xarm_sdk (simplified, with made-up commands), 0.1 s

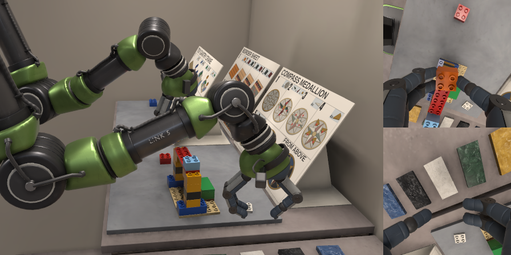R 581 -301 89, 0 0 -100, -88 48 0, 42, tips 0 -30 129, 12 29 130, -12 29 130. L 512 6 164, -3 2 -100, 99 13 -3, 25, tips 0 20 144, 12 -22 146, -12 -21 146. Base. Camera 240 -845 495, 32 88 -34, 94 -33 3
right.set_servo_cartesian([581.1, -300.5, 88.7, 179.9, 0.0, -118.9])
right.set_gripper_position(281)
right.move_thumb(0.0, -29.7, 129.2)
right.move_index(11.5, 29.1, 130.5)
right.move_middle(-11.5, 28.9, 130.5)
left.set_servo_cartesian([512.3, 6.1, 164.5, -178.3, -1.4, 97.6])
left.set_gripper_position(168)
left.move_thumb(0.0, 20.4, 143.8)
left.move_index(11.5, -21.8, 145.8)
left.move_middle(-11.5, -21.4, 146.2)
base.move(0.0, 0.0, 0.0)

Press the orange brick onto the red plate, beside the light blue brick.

right.set_servo_cartesian([581.1, -300.7, 88.6, 179.9, 0.0, -118.9])
right.set_gripper_position(280)
right.move_thumb(0.0, -29.8, 128.4)
right.move_index(11.5, 28.8, 130.4)
right.move_middle(-11.5, 28.6, 130.4)
left.set_servo_cartesian([511.1, -59.4, 169.1, -178.0, -1.0, 88.3])
left.set_gripper_position(68)
left.move_thumb(0.0, -7.7, 129.8)
left.move_index(11.5, 3.6, 135.7)
left.move_middle(-11.5, 5.0, 134.8)
